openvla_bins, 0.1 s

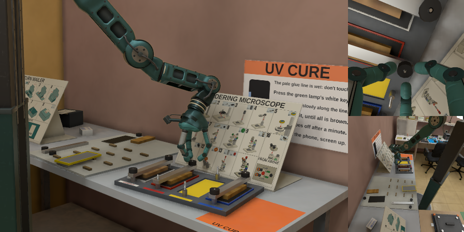R 63 136 1455, -2 98 17, 71 -11 70, 33, tips 0 -26 152, 21 12 152, -22 12 152. Base. Camera 467, 2 -98 -18

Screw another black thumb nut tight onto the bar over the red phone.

124 122 131 128 111 125 67 128 128 128 128 128 128 128 128 128 128 128 128
